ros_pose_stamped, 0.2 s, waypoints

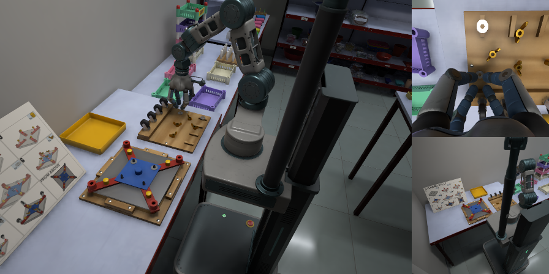R 392 -242 53, 0 0 -100, 72 70 0, 22, tips 0 -21 157, 20 0 158, 0 20 158, -21 0 158. Base. Camera 24 777 754, 17 -75 -63, -95 -29 9
pose: {position: {x: 0.3915, y: -0.2424, z: 0.0530}, orientation: {x: 0.388, y: 0.922, z: 0.002, w: 0.000}}
gripper: {position: 0.0221}
thumb: {thumb_x: 0.0000, thumb_y: -0.0206, thumb_z: 0.1572}
index: {index_x: 0.0200, index_y: 0.0000, index_z: 0.1575}
middle: {middle_x: 0.0000, middle_y: 0.0204, middle_z: 0.1576}
ring: {ring_x: -0.0205, ring_y: 0.0000, ring_z: 0.1578}
base: {forward: 0.0000, left: 0.0000, turn_left: 0.000}

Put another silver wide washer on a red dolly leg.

pose: {position: {x: 0.3925, y: -0.2434, z: 0.0312}, orientation: {x: 0.388, y: 0.922, z: 0.002, w: 0.001}}
thumb: {thumb_x: 0.0000, thumb_y: -0.0204, thumb_z: 0.1576}
index: {index_x: 0.0202, index_y: 0.0000, index_z: 0.1573}
middle: {middle_x: 0.0000, middle_y: 0.0205, middle_z: 0.1576}
ring: {ring_x: -0.0206, ring_y: 0.0000, ring_z: 0.1578}
